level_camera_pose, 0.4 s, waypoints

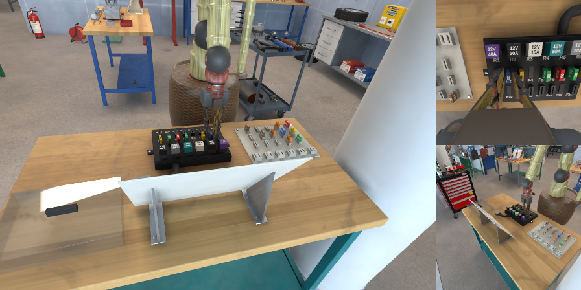R 22 530 760, 0 100 -1, -96 -1 -26, 20. Camera 606, 5 61 79, 100 -9 0
R505633440500600499404499474020

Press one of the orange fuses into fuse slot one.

R513625442500600499404499474020
